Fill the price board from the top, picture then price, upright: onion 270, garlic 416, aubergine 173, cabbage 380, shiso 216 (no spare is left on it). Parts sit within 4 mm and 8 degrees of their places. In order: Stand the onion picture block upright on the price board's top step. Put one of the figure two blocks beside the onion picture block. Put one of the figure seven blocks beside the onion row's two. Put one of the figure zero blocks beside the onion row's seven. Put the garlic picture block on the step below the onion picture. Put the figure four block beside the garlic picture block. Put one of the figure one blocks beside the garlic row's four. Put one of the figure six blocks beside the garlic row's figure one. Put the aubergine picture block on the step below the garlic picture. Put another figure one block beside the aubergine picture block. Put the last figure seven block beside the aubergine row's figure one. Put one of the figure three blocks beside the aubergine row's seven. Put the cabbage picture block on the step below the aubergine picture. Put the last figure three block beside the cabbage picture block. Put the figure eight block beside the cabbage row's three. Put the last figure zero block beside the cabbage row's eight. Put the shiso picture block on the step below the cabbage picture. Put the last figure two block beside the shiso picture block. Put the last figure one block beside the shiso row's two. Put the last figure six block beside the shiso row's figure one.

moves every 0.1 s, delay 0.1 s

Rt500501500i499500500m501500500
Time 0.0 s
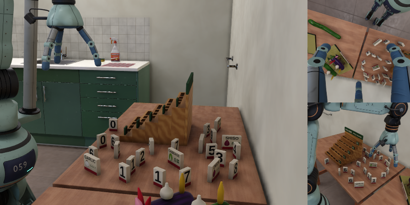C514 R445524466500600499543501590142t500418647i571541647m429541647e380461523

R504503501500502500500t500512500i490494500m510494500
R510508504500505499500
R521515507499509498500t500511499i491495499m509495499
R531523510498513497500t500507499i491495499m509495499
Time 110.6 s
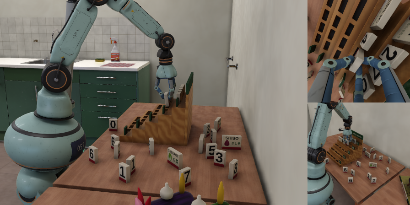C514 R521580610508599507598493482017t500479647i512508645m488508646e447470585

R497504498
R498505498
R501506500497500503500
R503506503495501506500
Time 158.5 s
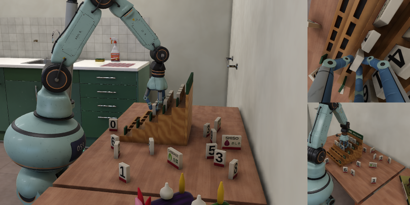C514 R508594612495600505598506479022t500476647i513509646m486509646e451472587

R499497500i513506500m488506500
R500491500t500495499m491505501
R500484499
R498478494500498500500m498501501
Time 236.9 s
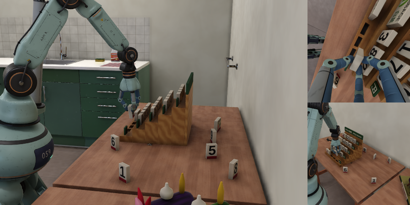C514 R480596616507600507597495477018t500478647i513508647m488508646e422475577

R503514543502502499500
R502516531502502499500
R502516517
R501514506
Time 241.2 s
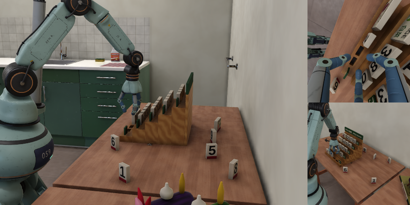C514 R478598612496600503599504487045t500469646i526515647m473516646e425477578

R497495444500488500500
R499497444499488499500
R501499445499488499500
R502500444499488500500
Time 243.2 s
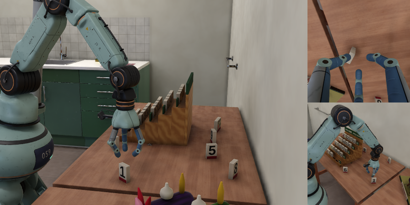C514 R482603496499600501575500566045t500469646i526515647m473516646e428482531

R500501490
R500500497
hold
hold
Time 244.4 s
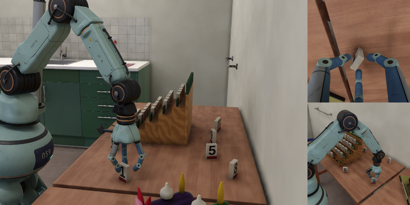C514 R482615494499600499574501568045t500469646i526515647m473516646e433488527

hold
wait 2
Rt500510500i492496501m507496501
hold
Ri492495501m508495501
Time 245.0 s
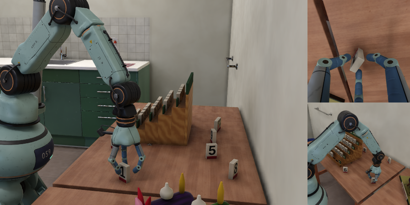C514 R482615494500600499574501568038t500474647i523514647m476514647e434489527

Ri492495499m510495499
Ri494496499
Rm505497499
Ri495497499m505496499
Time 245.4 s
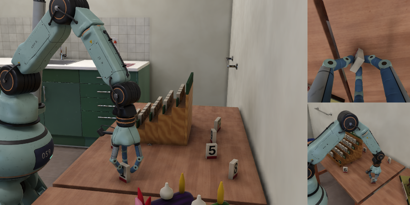C514 R482615494500600499574501568022t500478647i515509647m485509647e434489527

Rt500502500i493496498m506495498
Ri492495497m507494497
Rt500504499m507494497
Rt500506498i495497497m506495497
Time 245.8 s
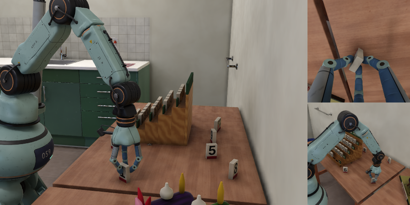C514 R482615494500600499574501568017t500477648i511507646m488507647e434489527

Rt500507497i498498497m505496497
R500499500
R500492500
R500485501
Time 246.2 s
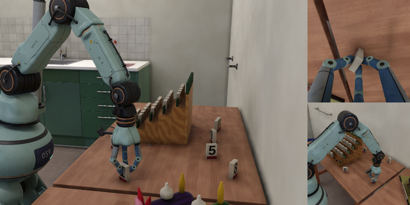C514 R482615494499600499574501568017t500478647i511507645m488507647e433488527

R500481506500502500500
R500481515500504499500
R499483530501506499500
R497486544501509499500
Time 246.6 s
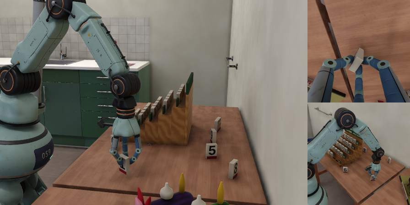C514 R482607498501600499576500564017t500478647i511507645m488507646e429482533

R497488550501511499500
R497490552502512499500
R497491552502512499500
R497491553502511499500
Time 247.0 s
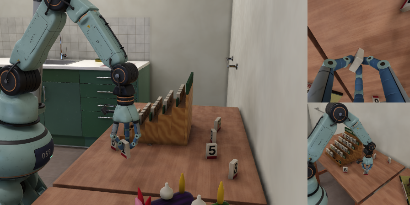C514 R481602520502600500586498551017t500478647i511507645m488507646e424475543

R498492552502511499500
R498493552503511499500
R498493551503511499500
R498493552502511499500
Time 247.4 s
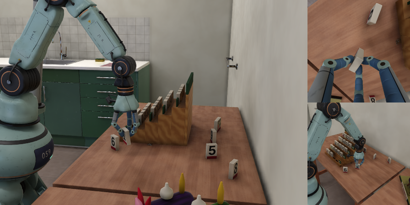C514 R480598543504600502593495536017t500478647i511507645m488507646e419471552

R498493552502511499500
R498494553503512500500
R498495552503511500500
R499495552502511499500
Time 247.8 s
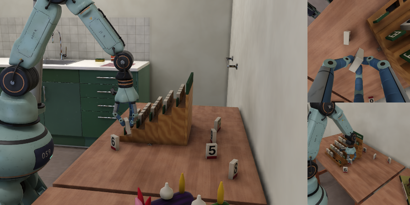C514 R479596566506600504598493519017t500478647i511507645m488507646e417470560

R499496552502511499500
R499498552503511499500
R500501553503511499500
R500503552503511500500
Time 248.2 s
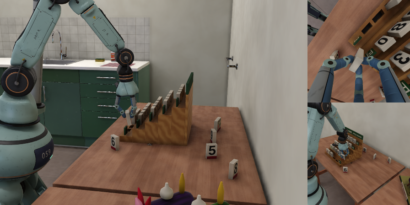C514 R479595591509599505600491500017t500478647i511507645m488507646e417470567

R500507552503511500500
R500510549503511499500
R499513541503509499500
R499516532502506500500
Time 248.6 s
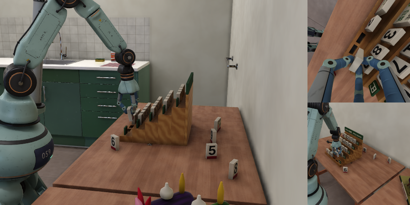C514 R479598611510599507599491486017t500478647i511507645m488507646e421474576

R500516518502504500500
R500514507
R500508501
hold
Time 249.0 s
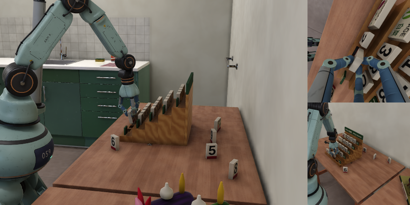C514 R479604618511599508598491481017t500478647i511507645m488507646e425477580

hold
hold
hold
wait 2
R500502500498500503500
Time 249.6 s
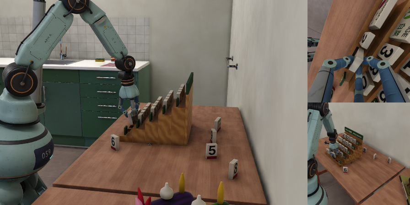C514 R479604618511599508598491481017t500478647i511507645m488507646e425477580

R501504500496500506500
R502506500
R501506500
R498505499
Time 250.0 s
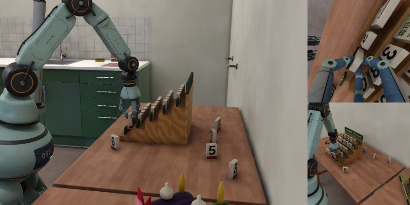C514 R480607618505600505598496481017t500478647i511507645m488507646e428480582

R496504498
R497504497
R498505498499500501500
R501506501497501503500
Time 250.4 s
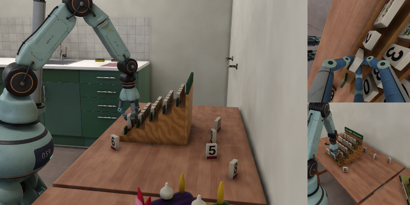C514 R478609617505600505598496481016t500478647i511507645m489508646e428480582

R503506503495501505500
R505506504494500507500
R505506503495500508500
R503504502497501506500
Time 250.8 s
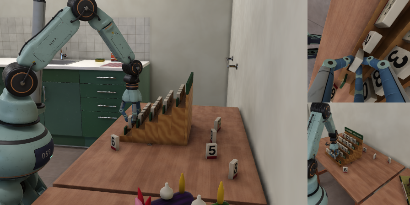C514 R480611618496600497598504480016t500478647i511507645m489508646e433486586

hold
R501500500
hold
hold
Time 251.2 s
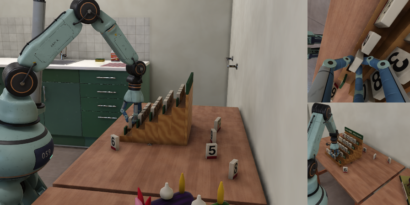C514 R480612618493600496598506479016t500478647i511507645m489508646e434487587

hold
Rt500501500i501500501m499500500
R499500500t500499500i499500500m501500500
Rt500498500i502501500m498501500
Rt500496500i504502500m497502500
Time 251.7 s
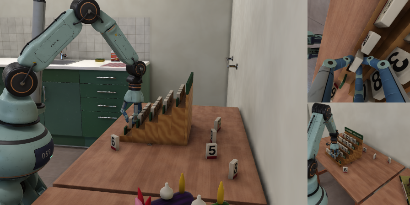C514 R480612618493600496598506479019t500477647i512508646m488508647e434487586

R500499500t500490499i512506500m487507499
R500497500i512506501m487507500
R499491500t500496500i510505501m489505500
R499485500i506503501
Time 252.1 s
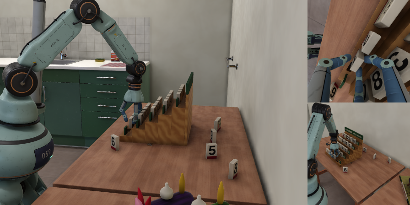C514 R480611618493600496598506479040t500468646i522513646m477514646e433486586

R498480497500498500500t500502500
R496479491500495500500
R492482480501491500500
R488488469501487500500
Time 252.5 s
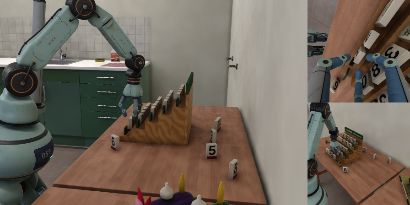C514 R478602614494600496599505487045t500470647i526515646m474515646e428480581

R488493463501484499500
R489497461501483499500
R490500460501482500500
R491502459501482500500
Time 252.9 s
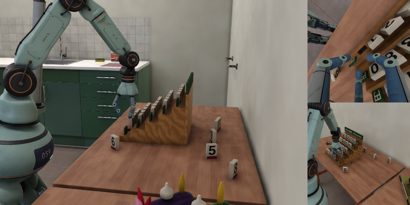C514 R473600599496600497600504509045t500470646i526515646m474515646e422474572

R492503460501483499500
R492503460501482499500
R492504460501482499500
R492505460501482499500
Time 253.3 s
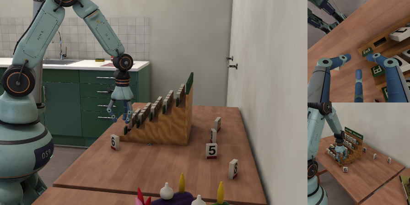C514 R470601582498600499594503535045t500470646i526515646m474515646e419471565

R492505463501484499500
R493505470500486499500
R495504477500489499500
R498502485500493500500
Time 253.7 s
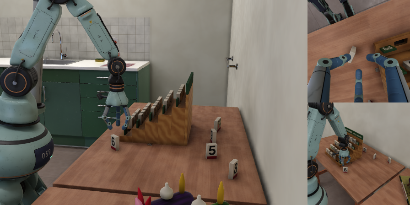C514 R466603567500600500583500555045t500470646i526515646m474515646e417470560

R499501492
hold
hold
hold
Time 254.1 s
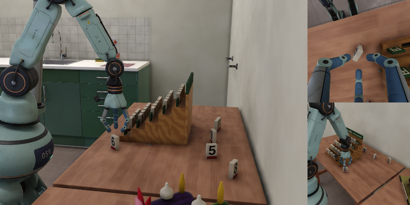C514 R466604564499600500581501559045t500470646i526515646m474515646e417470559

hold
R500507501
R501515501499499499500
R501521500
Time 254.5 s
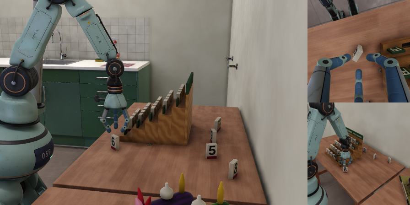C514 R466606564499600500581501559045t500470646i526515646m474515646e420471559

R500522500
R500518500
R500513500
R500507500500500500500
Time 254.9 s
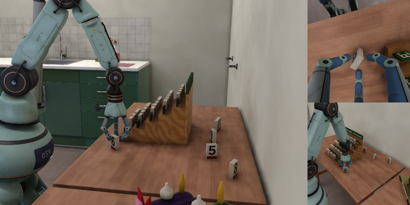C514 R466614564500600499580501560045t500470646i526515646m474515646e426475560

hold
hold
Rt500509500i491495500m508495500
Ri493496501m507496501
Rt500508500i492495501m508495501
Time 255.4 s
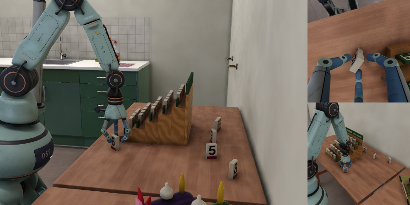C514 R466615564500600499580501559037t500474647i523513647m477514647e427476560

Ri492495500m509495500
Rm507496499
hold
Ri495497498m504497499
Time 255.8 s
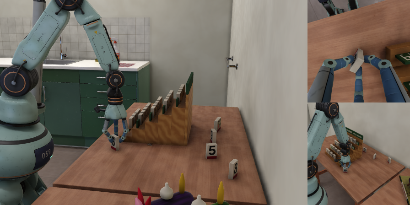C514 R466615564500600499580501560022t500478647i515509648m485509647e427476560

Rt500502499i494496497m506496498
Rt500503499i493495496m507495497
Rt500504499i493495496m507495497
Rt500506498
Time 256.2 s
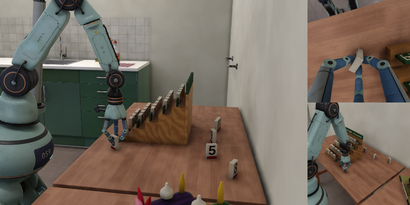C514 R466615564500600499580501560018t500478647i512507646m487507647e427476560

Rt500507498i496497497m504497497
R500498500
R500492500
R500484501
